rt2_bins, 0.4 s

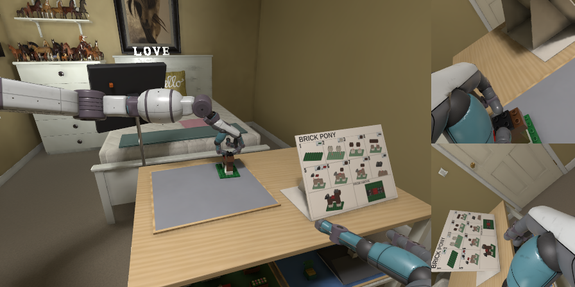R 670 -533 253, 52 82 -24, 76 -57 -31, 119, tips 21 -14 152, 30 130 154, 6 130 155. L 923 41 112, -3 -3 -100, -87 49 1, 13, tips 24 -34 133, 26 -80 136, 9 -55 79. Base. Camera 303 -574 541, 60 69 -40, 75 -66 0

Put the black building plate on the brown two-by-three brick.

0 128 128 128 128 128 128 0 128 128 128 128 128 128 128 128 128 128 128 131 128 128 128 224 127 137 132 126 118 132 128 128 128 128 128 128
